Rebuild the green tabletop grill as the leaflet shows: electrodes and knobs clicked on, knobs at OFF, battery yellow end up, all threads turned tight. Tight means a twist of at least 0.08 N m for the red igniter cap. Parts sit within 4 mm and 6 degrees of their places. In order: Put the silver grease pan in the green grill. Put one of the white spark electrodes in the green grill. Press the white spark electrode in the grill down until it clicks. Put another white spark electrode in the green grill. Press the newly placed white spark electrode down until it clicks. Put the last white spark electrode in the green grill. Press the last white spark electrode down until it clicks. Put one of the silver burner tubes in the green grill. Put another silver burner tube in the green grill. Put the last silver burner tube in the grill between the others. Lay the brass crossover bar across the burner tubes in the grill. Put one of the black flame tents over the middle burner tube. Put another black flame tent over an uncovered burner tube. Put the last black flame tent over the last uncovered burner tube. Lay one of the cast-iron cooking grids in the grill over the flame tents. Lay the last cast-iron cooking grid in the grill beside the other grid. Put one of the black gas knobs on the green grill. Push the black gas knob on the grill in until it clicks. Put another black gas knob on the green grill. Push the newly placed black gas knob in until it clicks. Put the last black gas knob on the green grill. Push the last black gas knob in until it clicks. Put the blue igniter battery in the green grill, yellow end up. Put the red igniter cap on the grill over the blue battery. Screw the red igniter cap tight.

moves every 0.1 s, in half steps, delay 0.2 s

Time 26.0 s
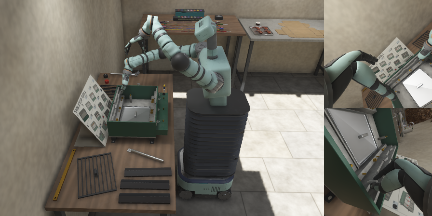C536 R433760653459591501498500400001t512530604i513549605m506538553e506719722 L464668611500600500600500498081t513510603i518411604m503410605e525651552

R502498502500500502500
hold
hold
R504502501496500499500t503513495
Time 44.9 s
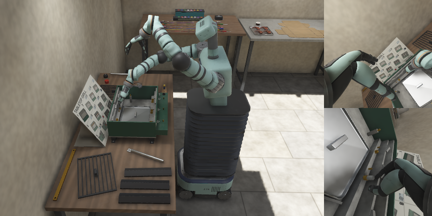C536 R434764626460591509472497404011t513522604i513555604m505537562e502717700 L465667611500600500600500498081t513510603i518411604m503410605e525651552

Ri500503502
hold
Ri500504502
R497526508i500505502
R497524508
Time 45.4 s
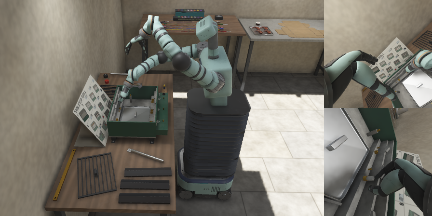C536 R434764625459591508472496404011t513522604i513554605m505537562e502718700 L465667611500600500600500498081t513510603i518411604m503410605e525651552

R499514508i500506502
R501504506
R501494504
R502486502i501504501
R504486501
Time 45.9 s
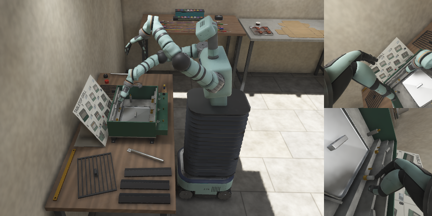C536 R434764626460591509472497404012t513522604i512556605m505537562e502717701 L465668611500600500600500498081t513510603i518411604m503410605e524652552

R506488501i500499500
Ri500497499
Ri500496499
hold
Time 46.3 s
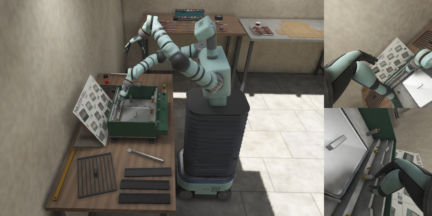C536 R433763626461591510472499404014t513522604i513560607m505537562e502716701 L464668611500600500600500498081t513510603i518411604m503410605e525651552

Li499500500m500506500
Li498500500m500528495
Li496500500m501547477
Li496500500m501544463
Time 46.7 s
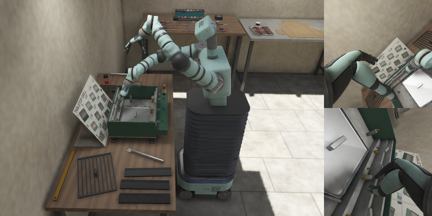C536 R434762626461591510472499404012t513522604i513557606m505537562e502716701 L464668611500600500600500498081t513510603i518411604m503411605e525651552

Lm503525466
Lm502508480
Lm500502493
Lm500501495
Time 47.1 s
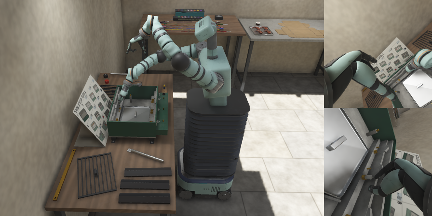C536 R434762626460591510472499404012t513522604i513557606m505537562e502716701 L465667611500600500600500498061t513510603i513412604m505462573e525651552

R502494502 L504502503500502500500t500498501i500503501
R502478502 L512518517498510500500t500492501i500508501
R502460504 L522538533494520501500t500488501i500512501
R507458519500500498500 L532558548490530501500t500488501i500511500
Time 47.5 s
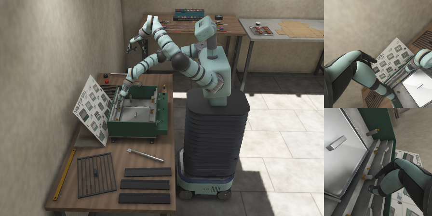C536 R434762626461591510472499404012t513522604i513557606m505537562e502715701 L465668611500600500600500497060t513510603i513413604m505464563e525651551

R509464541497502494500 L540572557490538501500
R511470569497502490500 L540576563490540503500t500494499i500506499
R514474591496502486500 L540576563490540503500t500497498i500510499
R515476601496502486500 L542578563490540503500t500493499i500511500
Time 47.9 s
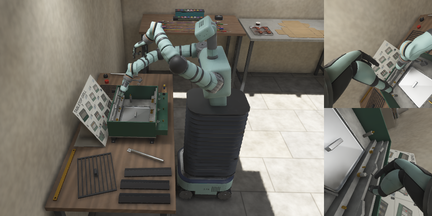C536 R434755629461592510472499404012t513522604i513557606m505537562e501712706 L469678619499600494598500480041t513498606i513426606m505464563e522655551

R515478601496504486500e520486574 L542578563490540503500t500490500i500512500
R517484601496504484500 L544578561491540505500t500489500i500505500
R517488601496502484500 L542578559493540505500t500489500i500505500
R515498603496502484500 L542578559493540507500t499500500i500502500
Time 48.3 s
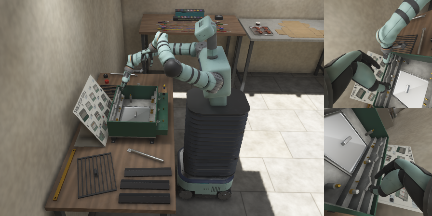C536 R437750651471595508469499405012t513522604i513557606m505537562e505709724 L479698634492599487585500448027t513490605i513438605m505464563e515662554

R515508601496504484500 L542578557493540507500t500491498i501514497m500500499
R515518599496504484500 L542578557493540507500t500499500i500502500m500499500
R514526597498502486500 L544578557495540509500t500496500i499499500
R514528597498502486500 L544578557495542509500t501489498i501507498m500500499
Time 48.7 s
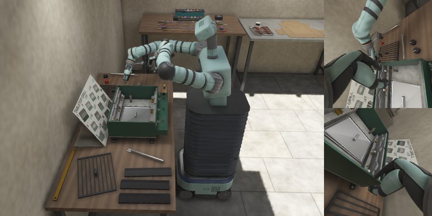C536 R440749670481598505467499405012t513522604i513557606m505537562e512709738 L486714645483597484568500427018t513483605i513442605m505464562e507671562

R514528595496504486500 L542578557497540508500t500499500i499498500m500501500
R515528589496504486500 L542578557497540510500t500500501
R514526581496502488500 L543578555497540510500t499504501m500500501
R510520563499502492500 L541578551499540510500
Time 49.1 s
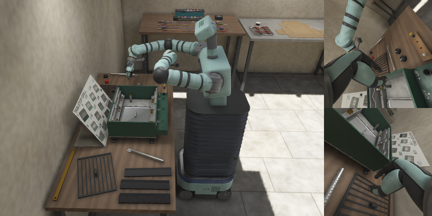C536 R444756695493600502465500406012t513522604i513557606m505537562e519713747 L496734660471595487539500408005t513474603i514450604m505463562e501683572

R507512541499502494500 L539582549499538510500
R505504520 L531584540499530508500
Re496494497 L526586531501524506500
L516590518502516504500
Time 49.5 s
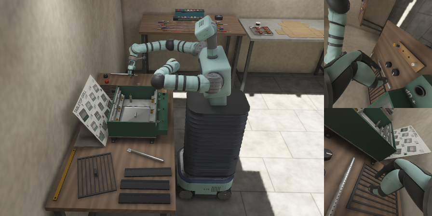C536 R446761709499600500463500407012t513522604i513557606m505537562e522715751 L504752673461592495510499401011t513478604i513444605m505463563e498699583

L507588505
L504570499
L504546498
L502524498
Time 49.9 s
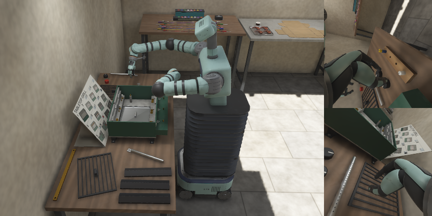C536 R446762710500600500463500407012t513522604i513557606m505537562e522714751 L508772678458591501498500400012t512478604i513444605m505463563e499716587

hold
hold
hold
hold
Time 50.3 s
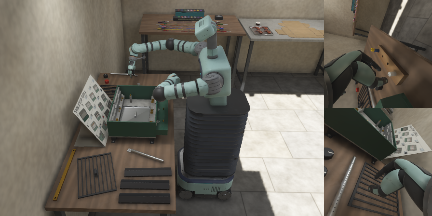C536 R446762710500600500463500407012t513522604i513557606m505537562e522714751 L508779678458591501498500400012t512478604i513444605m505463563e501722587

L502496498
R503496494 L501494496
hold
R501496496 L502494498
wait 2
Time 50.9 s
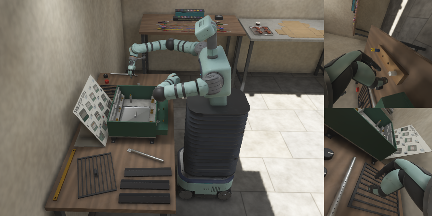C536 R446762709500600500463500407012t513522604i513557606m505537562e522714751 L508778678458591501498500400012t512478604i513444605m505463563e501722587

L504508498
L503520496500502502500
L503522496
L504522498
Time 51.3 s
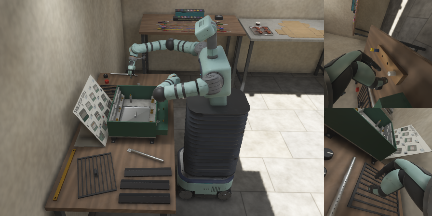C536 R446762709500600500463500407012t513522604i513557606m505537562e522714751 L508779678458591501498500400012t512478604i513444605m505463563e501722587

L504520498
L504518498
hold
L502500498
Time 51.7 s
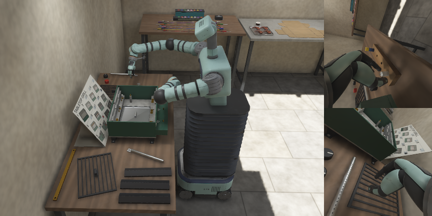C536 R446762709500600500463500407012t513522604i513557606m505537562e522714751 L508785677458591501497500400012t512478604i513444605m505463563e502726586

L502498498
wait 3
Lt500494500i500503500
hold
Li500503500
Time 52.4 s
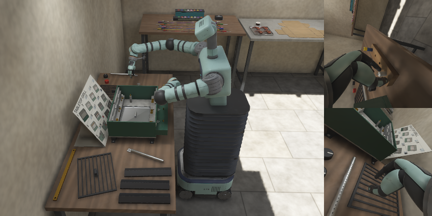C536 R446762709500600500463500407012t513522604i513557606m505537562e522714751 L508786677457591501497500400012t512478604i513444605m505463563e502728586

Lt500495500i500504500
Lt500496500
Lt500496500i500504500
Lt500498499i500501499
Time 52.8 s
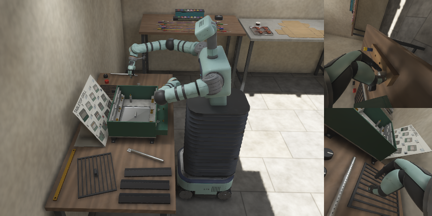C536 R446762709500600500463500407012t513522604i513557606m505537562e522714751 L508786677457591501497500400003t513471605i513448605m505463563e502728586

Lt501494498i501506498m500500498
Lt501489496i502511496m500500497
Lt501487495i502512496
L502484498m500500497
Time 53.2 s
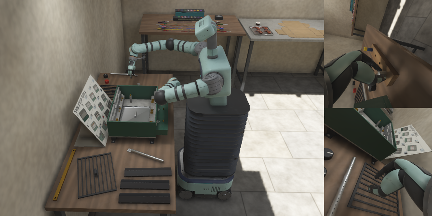C536 R446762709500600500463500407012t513522604i513557606m505537562e522714751 L508786677457591501497500400002t513470604i513449605m505463562e502728586

L502464498m500500497
L502440498
L502416498m500500497
L495404493
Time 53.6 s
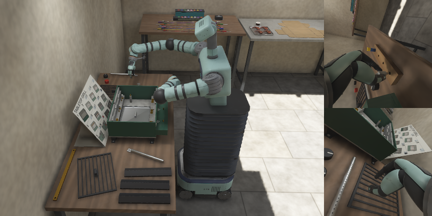C536 R446762709500600500463500407012t513522604i513557606m505537562e522714751 L508783677457590501498500400000t513469604i513450605m505463559e502725586

L488398483e486414484
L478398473i502512496m500500498
L471402461
L461412451
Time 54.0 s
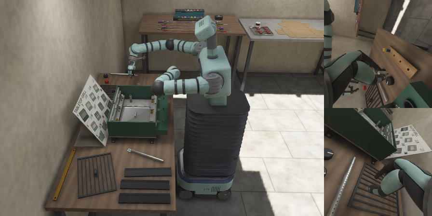C536 R446762709500600500463500407012t513522604i513557606m505537562e522714751 L506760675457590501497500400000t513469604i513450605m505463556e498710584

L450426440t502489496m500499498
L441450431
L435480422
L431502418
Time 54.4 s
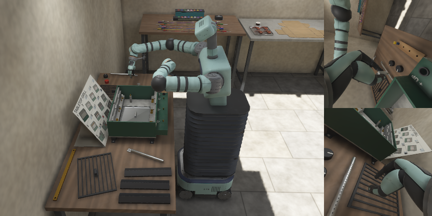C536 R446762709500600500463500407012t513522604i513557606m505537562e522714751 L496743664457590502497500400000t513469604i513450605m505463554e499694571

L431512418
L431518418
L431522418
L431522418
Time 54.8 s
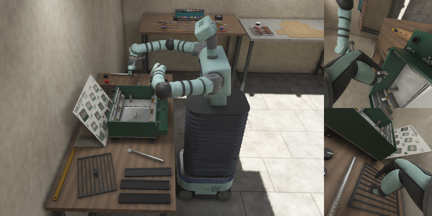C536 R446762709500600500463500407012t513522604i513557606m505537562e522714751 L481744646458591502497501400001t513469604i513450605m505462553e504694552

L433520418
L433520420
L431520420
L431520420
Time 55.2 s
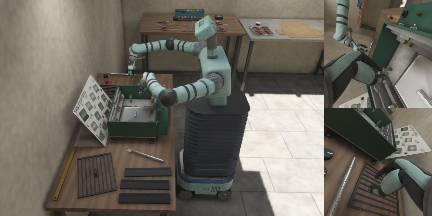C536 R446762709500600500463500407012t513522604i513557606m505537562e522714751 L465749628458591502497501400001t513469604i513450605m505462553e511697540

L433520420
L433520420
L433520420
L435520422
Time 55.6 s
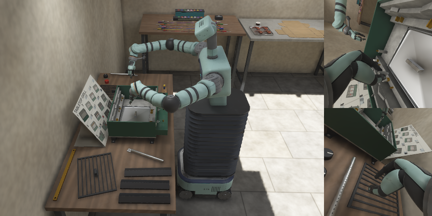C536 R446762709500600500463500407012t513522604i513557606m505537562e522714751 L450754611458591502498501400000t513469604i513450605m505462553e515702534

L438522427
L450524442
L469526462
L486520482
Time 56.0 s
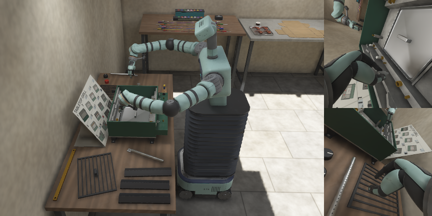C536 R446762709500600500463500407012t513522604i513557606m505537562e522714751 L435760594458591502497501400000t513469604i513450605m505462553e515710535

L497508494
hold
hold
hold
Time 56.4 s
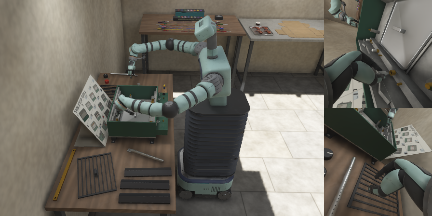C536 R446762709500600500463500407012t513522604i513557606m505537562e522714751 L432764590458591502497500400000t513469604i513450605m505462553e514714537

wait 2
L502498502
hold
L504496501
hold
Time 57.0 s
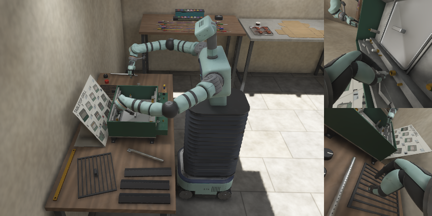C536 R446762709500600500463500407012t513522604i513557606m505537562e522714751 L432764591457590501497500400000t513469604i513450605m505462553e513713537

hold
L500502498504500499500
L498508498506500501500
L498512500
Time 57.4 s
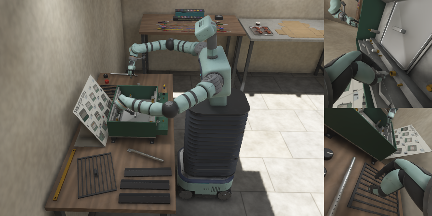C536 R446762709500600500463500407012t513522604i513557606m505537562e522714751 L432764591457590502497501400000t513469604i513450605m505462553e514713537

L500514500502500500500
L504514499
L504512499
L502506500
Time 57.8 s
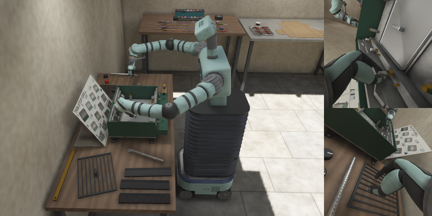C536 R446762709500600500463500407012t513522604i513557606m505537562e522714751 L431767591458590504497504400000t513469604i513450605m505462553e513716538

L502500500
hold
hold
Lt501494498i501506498
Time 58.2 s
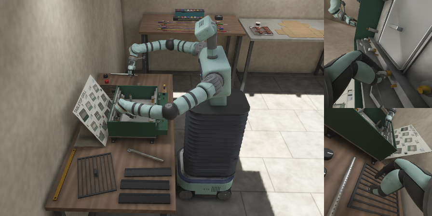C536 R446762709500600500463500407012t513522604i513557606m505537562e522714751 L431769591458590504497504400000t513469604i513450605m505462553e513718538

L502496500500498500500t500501500i500501500
Li500499500
Lt500501500i500498500
Lt500502500i500498500
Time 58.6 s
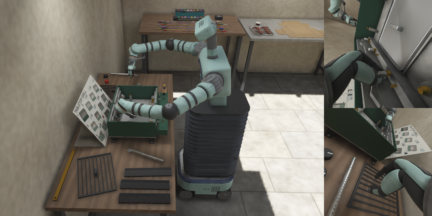C536 R446762709500600500463500407012t513522604i513557606m505537562e522714751 L431769591458591504498504400002t513470604i513449605m505462553e513718538

L504494499t500503500i500497500
L504486499t500504500i500497500
L502478500t500505500m500501503e496486502
L504472501500494500500m500501506
